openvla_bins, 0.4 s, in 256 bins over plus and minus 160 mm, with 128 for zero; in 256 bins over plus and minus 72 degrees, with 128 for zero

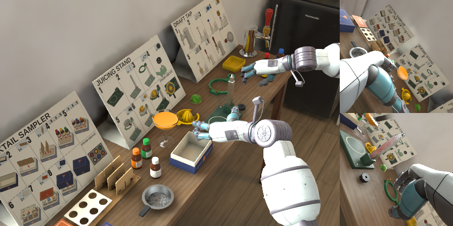R 364 -139 1888, -29 40 87, -94 -28 -18, 54, tips 21 21 153, 34 95 155, 9 95 155. L 154 18 1448, -12 -31 94, 92 -39 -1, 119, tips 21 14 152, 30 -130 154, 6 -130 154. Base. Camera 1163, 0 -78 -63

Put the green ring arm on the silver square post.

116 102 162 105 144 136 115 128 128 128 128 128 128 128 128 128 128 128 128 128 128 128 255 128 128 128 128 128 128 128 128 128 128 128 128
